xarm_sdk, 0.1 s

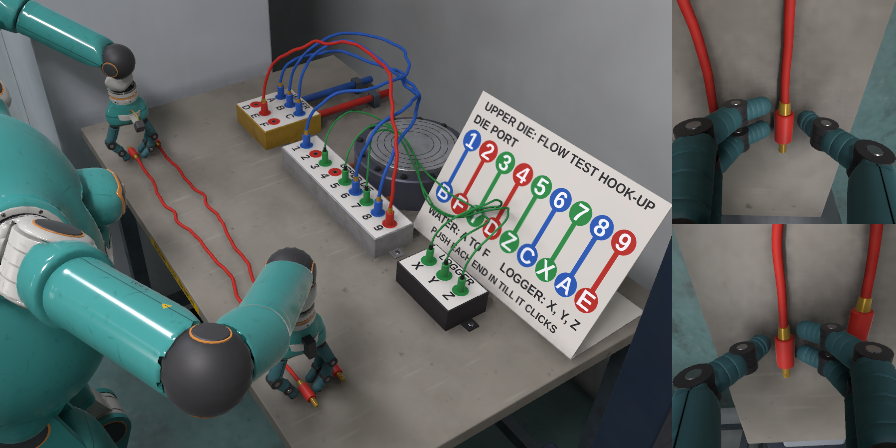R 328 -370 878, 2 -7 -100, 100 0 2, 21, tips 0 -20 145, 12 19 147, -12 18 147. L 327 400 878, 0 8 -100, -100 1 0, 22, tips 0 20 145, 12 -19 146, -12 -19 147. Base. Camera -18 -1030 1830, 40 65 -64, 85 -53 0
right.set_servo_cartesian([328.1, -369.5, 878.1, 179.0, 3.9, 90.2])
right.set_gripper_position(143)
right.move_thumb(0.0, -19.9, 145.4)
right.move_index(11.5, 18.5, 146.7)
right.move_middle(-11.5, 18.4, 146.7)
left.set_servo_cartesian([327.1, 399.5, 878.3, -180.0, 4.4, -90.4])
left.set_gripper_position(147)
left.move_thumb(0.0, 20.0, 145.4)
left.move_index(11.5, -18.8, 146.5)
left.move_middle(-11.5, -19.2, 146.6)
base.move(0.0, 0.0, 0.0)

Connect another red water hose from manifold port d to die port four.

right.set_servo_cartesian([328.1, -369.5, 873.1, 179.0, 3.9, 90.2])
right.set_gripper_position(148)
right.move_thumb(0.0, -20.4, 145.6)
right.move_index(11.5, 19.1, 146.9)
right.move_middle(-11.5, 19.4, 147.0)
left.set_servo_cartesian([327.1, 399.5, 873.3, -179.9, 4.5, -90.4])
left.set_gripper_position(148)
left.move_thumb(0.0, 20.6, 145.2)
left.move_index(11.5, -19.7, 146.7)
left.move_middle(-11.5, -20.1, 146.5)
